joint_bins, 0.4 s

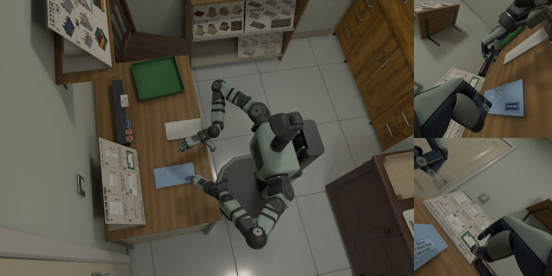R joints 62 58 82 138 -54 51 -142, 500 -128 939, 72 20 -66, 64 17 75, 6, tips 13 26 105, 13 53 106, 5 36 62, -8 34 55. L joints 127 43 47 133 14 23 -60, 452 43 925, 24 -24 -94, -65 68 -34, 0, tips 18 -37 68, 15 -37 104, 5 -37 63, -8 -34 55. Torso joints 650. Base. Camera 587 453 2589, -13 -35 -93, -98 19 7

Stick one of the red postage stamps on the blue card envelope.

125 116 131 106 108 134 118 38 128 125 128 128 131 128 128 128 128 128 128 128 128 128 128 128 128 128 128 0 128 128 128 128 126 129 128 128 128 128 128 128 128 128 128 128
